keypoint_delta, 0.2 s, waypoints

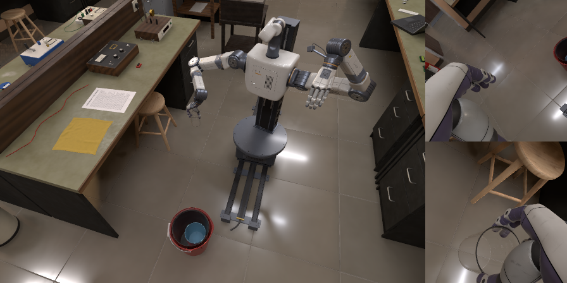R -153 1289 1302, 21 97 -12, -85 24 48, 64, tips 15 10 124, 24 89 126, 6 89 125, -10 43 56, -22 42 51. L 433 753 870, 0 100 0, 53 0 85, 96, tips 15 12 123, 21 -106 124, 4 -106 125, -13 -107 122, -28 -104 102. Base. Camera 1873, -2 77 64, 100 2 0

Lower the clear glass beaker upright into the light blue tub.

R500500499487503508512496494t502526496i499485500m500484498r500500500l501499501 L500501498501500500501500500 B542511515
